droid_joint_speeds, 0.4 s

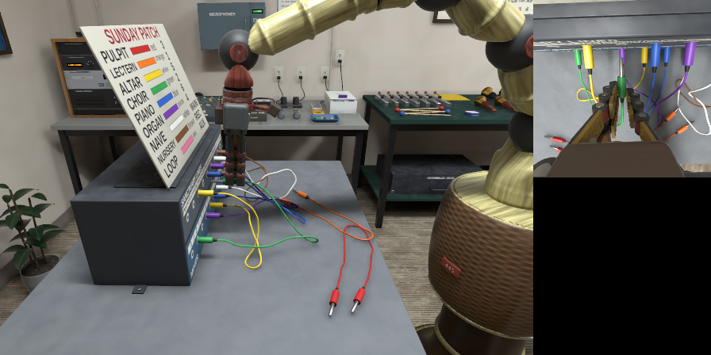R joints 13 32 16 65 0 63 5, 748 -166 159, 7 -2 -100, -31 -95 0, 12. Torso joints 183. Base. Camera 894 553 494, -27 -87 -42, -95 30 -1

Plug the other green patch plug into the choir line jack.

[0.00, 0.04, 0.00, -0.04, 0.00, 0.00, -0.01, 1.00, 0.000, 0.000, 0.000, 0.000]
